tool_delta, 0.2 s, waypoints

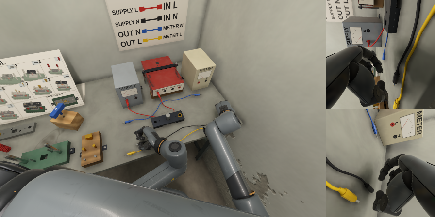R 327 601 389, 56 81 19, -16 -12 98, 11, tips 17 27 108, 26 66 109, 6 43 75, -13 41 66. L -115 596 239, -78 63 -5, 20 17 -96, 8, tips 17 -29 107, 25 -64 109, 6 -44 75, -13 -40 67. Base. Head 12 55. Camera 634, 0 82 58, 100 0 0

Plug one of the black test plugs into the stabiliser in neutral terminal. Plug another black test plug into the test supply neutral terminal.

R510500516500500500500t500500500i500500500m500500499r500500500 L515504512503501502496t500498499i500502499m500500499r500500498 B500500500 E500500
